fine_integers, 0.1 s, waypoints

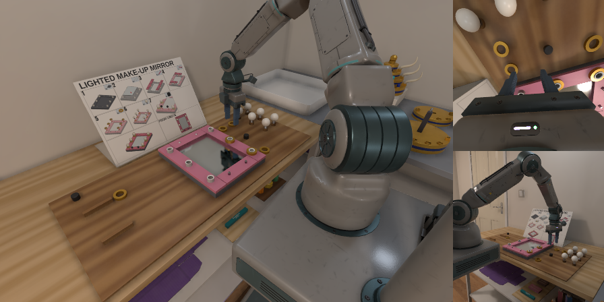R 537 -245 82, 0 0 -100, -95 31 0, 50. Base. Camera 19 410 534, 52 -62 -59, -77 -64 0
53731,-24465,8223,-18442,25369,29,4976,0,0,0

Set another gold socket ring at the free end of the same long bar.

56961,-28894,7782,-19356,24676,-5,4976,-3,-1,0
